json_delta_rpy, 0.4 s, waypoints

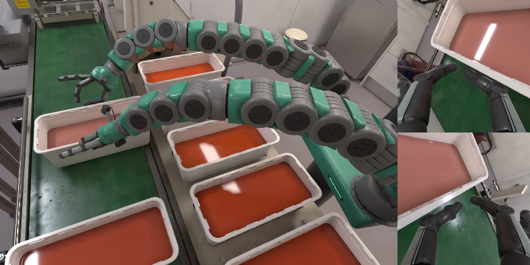R 1019 -233 962, 72 37 -59, 69 -25 68, 55, tips 0 -11 145, 12 19 146, -12 104 128. L 969 -30 959, 73 -11 -67, -61 -55 -57, 55, tips 0 10 146, 12 -19 147, -12 -103 128. Camera 752 430 1558, -15 -62 -77, -99 16 7

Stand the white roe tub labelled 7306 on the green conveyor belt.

{"right": {"position": {"x": -11.7, "y": 0.5, "z": 46.4}, "rotation": {"roll": 0.0, "pitch": -0.2, "yaw": 0.0}, "thumb": {"thumb_x": 0.0, "thumb_y": -0.3, "thumb_z": 0.3}, "index": {"index_x": 0.0, "index_y": 0.1, "index_z": 0.0}, "middle": {"middle_x": 0.0, "middle_y": 0.2, "middle_z": -0.1}}, "left": {"position": {"x": -14.1, "y": 6.5, "z": 45.3}, "rotation": {"roll": 0.1, "pitch": 0.2, "yaw": 0.0}, "grip": 0.44, "thumb": {"thumb_x": 0.0, "thumb_y": -0.1, "thumb_z": 0.0}, "index": {"index_x": 0.0, "index_y": -0.3, "index_z": 0.0}, "middle": {"middle_x": 0.0, "middle_y": -0.4, "middle_z": 0.0}}}
